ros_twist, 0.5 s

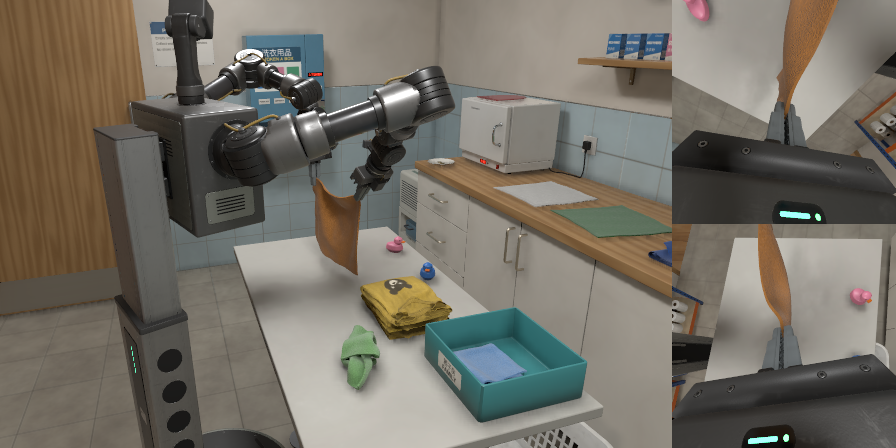R 502 -72 1086, 2 62 -79, 100 -1 2, 3. L 503 160 1082, 2 0 -100, -100 0 -2, 3. Base. Camera -433 -1229 1533, 56 76 -34, 80 -60 -2

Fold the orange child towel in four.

right_twist: {linear: {x: -0.055, y: -0.006, z: -0.065}, angular: {x: -0.01, y: -0.10, z: -0.04}}
right_gripper: {position: 0.000}
left_twist: {linear: {x: -0.057, y: 0.004, z: -0.064}, angular: {x: 0.00, y: -0.12, z: 0.01}}
left_gripper: {position: 0.000}
cmd_vel: {linear: {x: 0.000, y: 0.000}, angular: {z: 0.000}}
